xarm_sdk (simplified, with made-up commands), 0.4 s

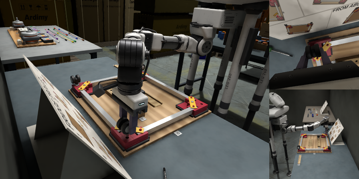R 763 365 76, 0 -1 -100, 26 -97 1, 37. Base. Camera 917 778 420, -34 -83 -45, -93 36 5
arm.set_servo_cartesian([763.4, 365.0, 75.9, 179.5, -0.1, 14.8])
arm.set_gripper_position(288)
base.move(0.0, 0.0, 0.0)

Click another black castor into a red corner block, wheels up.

arm.set_servo_cartesian([763.3, 364.5, 67.5, 179.6, -0.1, 14.8])
arm.set_gripper_position(212)
